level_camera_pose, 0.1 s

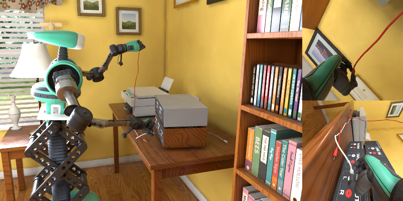R 18 549 1533, 74 64 21, -10 -20 98, 1, tips 18 35 106, 19 57 108, 6 45 63, -10 43 56, -22 42 51. L -69 21 1929, 47 -23 85, -88 2 48, 1, tips 17 -34 107, 18 -57 108, 6 -45 63, -10 -43 56, -22 -42 51. Base. Camera 1380, 0 22 98, 100 0 0
R505637633574564521490480598001t500500500i500500500m500500500r500500500l500500500 L483505732547477585412502548001t500500500i500500500m500500500r500500500l500500500 B500500500

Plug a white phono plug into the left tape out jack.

R505637633574564521489480597000t501504498i501495498l501499501 L484504728550476583414501551000t500494497i501506496m500500501
